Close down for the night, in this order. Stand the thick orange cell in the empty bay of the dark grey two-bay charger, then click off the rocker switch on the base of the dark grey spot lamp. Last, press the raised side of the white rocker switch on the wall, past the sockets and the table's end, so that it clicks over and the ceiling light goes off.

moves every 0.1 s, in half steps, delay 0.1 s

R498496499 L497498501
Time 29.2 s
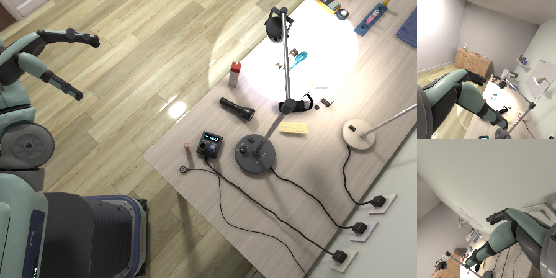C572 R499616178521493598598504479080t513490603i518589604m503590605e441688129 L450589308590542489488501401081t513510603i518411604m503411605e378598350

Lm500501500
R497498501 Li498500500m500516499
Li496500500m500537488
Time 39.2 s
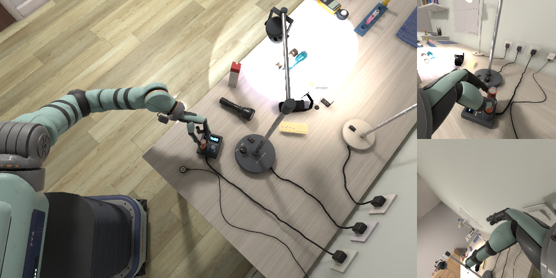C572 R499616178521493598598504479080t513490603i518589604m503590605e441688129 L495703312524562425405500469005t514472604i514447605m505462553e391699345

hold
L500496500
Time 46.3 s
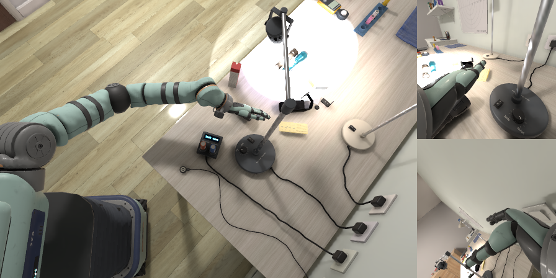C572 R499616178521493598598504479080t513490603i518589604m503590605e441688129 L534709325529572437408502460022t551415563i522384586m504377591e426687344

Lt491523512i493558521m500569504
Lt482533507i496563512m501577475
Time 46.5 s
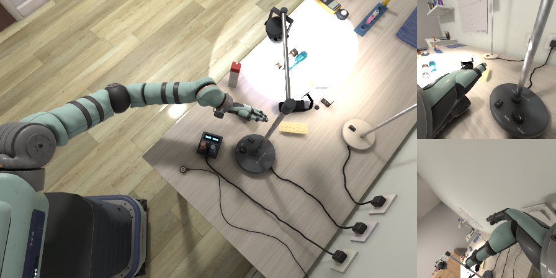C572 R499616178521493598598504479080t513490603i518589604m503590605e441688129 L534709325529572437408502460000t546424572i515412604m503411605e426687344

Lt473538498i499547500m502551460
Lt480526494m501519470
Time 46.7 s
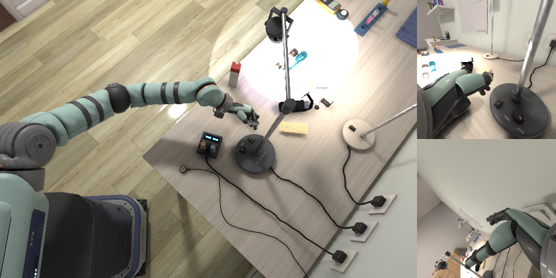C572 R499616178521493598598504479080t513490603i518589604m503590605e441688129 L534709325529572437408502460000t532446573i514450607m504459577e426687344

Li500508498
Li501505498m500501494
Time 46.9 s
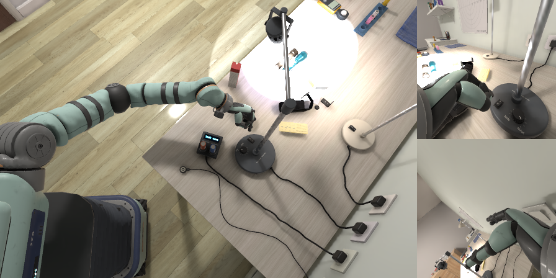C572 R499616178521493598598504479080t513490603i518589604m503590605e441688129 L534709325529572437408502460000t521459569i514458605m505463566e426687344

Lt498502499i501504499
L499502496i500499500
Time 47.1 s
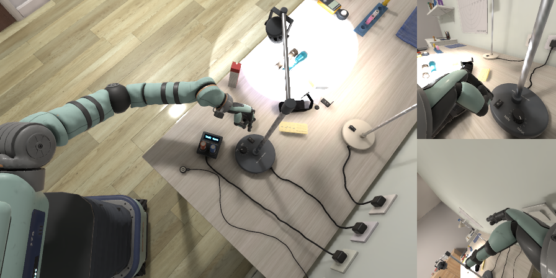C572 R499616178521493598598504479080t513490603i518589604m503590605e441688129 L534709325529572437408502460000t520460569i515460604m505463564e426687344

L503508491t499501499i500499501
L508518484t499501499i500501500m500501500
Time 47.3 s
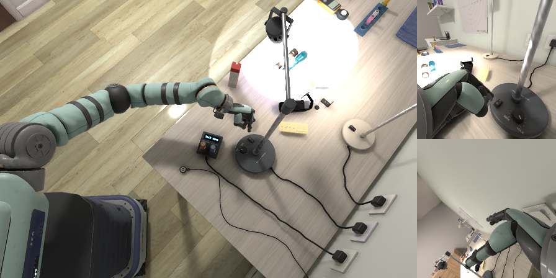C572 R499616178521493598598504479080t513490603i518589604m503590605e441688129 L535710325529572437408502460000t519462568i515459605m505463562e426688343

L510528478502500501500t499501499e514502490
L505528485t499501500e511500493
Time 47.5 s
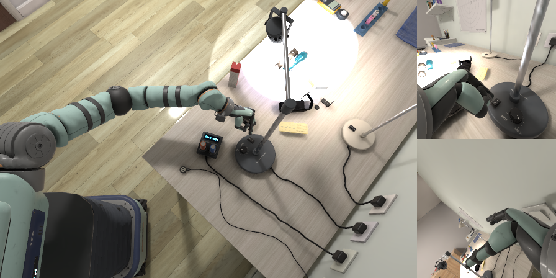C572 R499616178521493598598504479080t513490603i518589604m503590605e441688129 L536714322529572437408502460000t519462568i515460605m505464562e428688342

L502524494
L499520497
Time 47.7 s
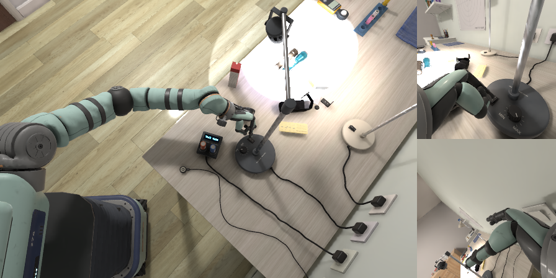C572 R499616178521493598598504479080t513490603i518589604m503590605e441688129 L537716321529573438408502460000t518463568i515460604m505464562e428689342

L498518499
L496522499
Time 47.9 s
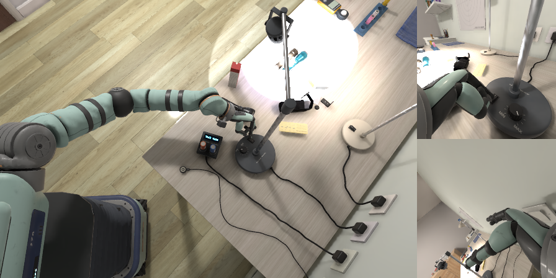C572 R498616178521493598598504479080t513490603i518589604m503590605e441688129 L537718321529572438408503460000t518463568i515461604m505464562e428689341

L499524497
L499524497
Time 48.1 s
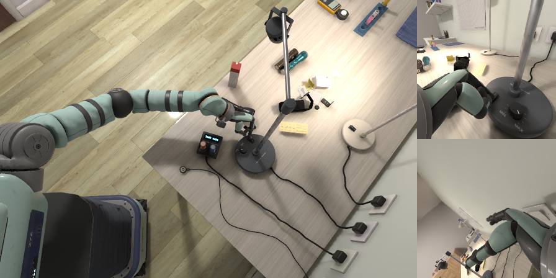C572 R498616178521493598598504479080t513490603i518589604m503590605e441688129 L537718321530572438408503460000t518463568i515462604m505464562e428689340

L497522497
L497516497
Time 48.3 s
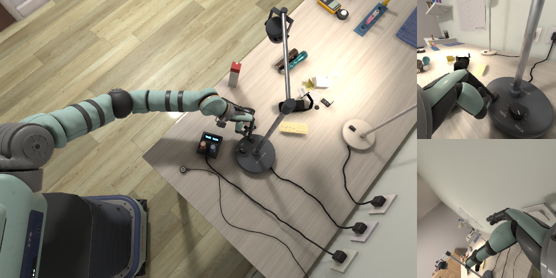C572 R498616177521493598598504479080t513490603i518589604m503590605e441688129 L537718321530572438408504460000t518463568i515463604m505464562e429689340

L497508497
L497494497i499497501
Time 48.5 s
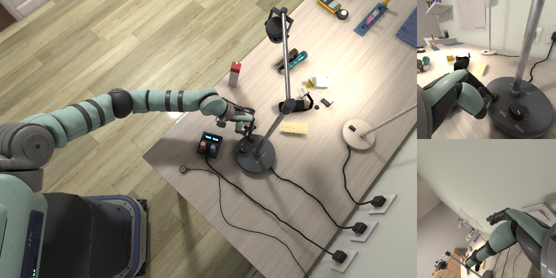C572 R498616178521493598598504479080t513490603i518589604m503590605e441688129 L537718321530572438408503460000t518463568i515462604m505464562e429689340

L497478497
L497470497i498496501
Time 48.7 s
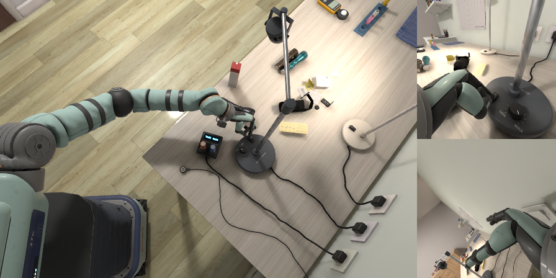C572 R499617178521493598598505479080t513490603i518589604m503590605e441688129 L537718321529573438408502460000t518463568i515461604m505464562e428689341

L496470499i499498500
Li500499500
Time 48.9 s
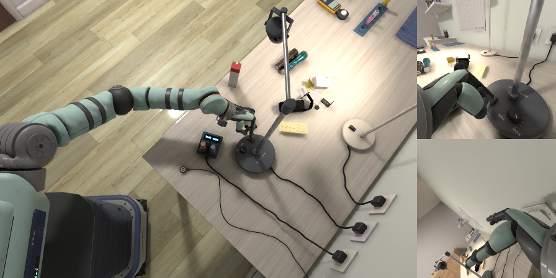C572 R499616178521493598598504479080t513490603i518589604m503590605e441688129 L537714321529573438408502460000t518463568i514460604m505464562e428687343

hold
Li500499500
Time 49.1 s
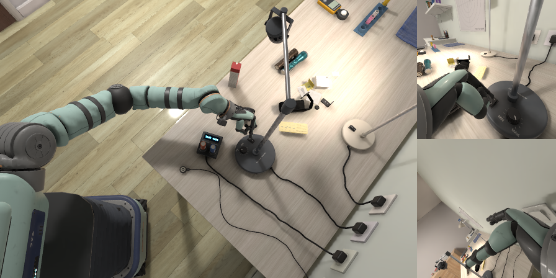C572 R498616178521493598598504479080t513490603i518589604m503590605e441688129 L537714321529573438408502460000t518463568i515461604m505464562e428687343

L498496499i500499500
Li500499500
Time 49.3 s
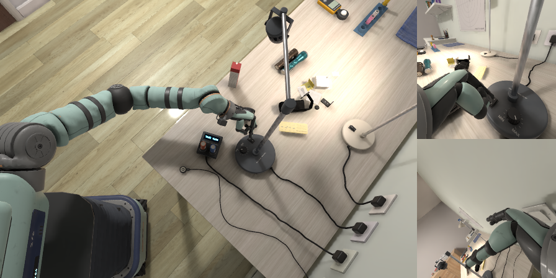C572 R499616178521493598598504479080t513490603i518589604m503590605e441688129 L537714321529573438408502460000t518463568i515462604m505464562e428687343

R500498500499502502500 L496488501i500499500
R502500501501506504500 L495478502i499498501
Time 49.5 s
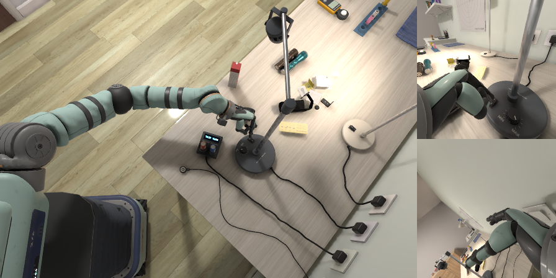C572 R499616178521493597598505479080t513490603i518589604m503590605e441688129 L537714321529573438408502460000t518463568i515462604m505464562e428687343

R506502500500512511500 L492462510
R512504502499518515500 L487448519i500499501e496484516
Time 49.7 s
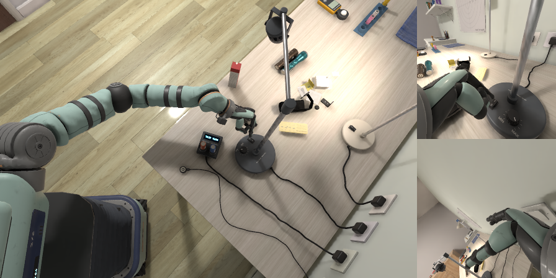C572 R499617178524494597597507476080t513490603i518589604m503590605e441687129 L536711322529573438408502460000t518463568i515462604m505464562e428686344

R516504504498522518500 L482444525i500499500
R520506503498526523500 L480448527i500499500
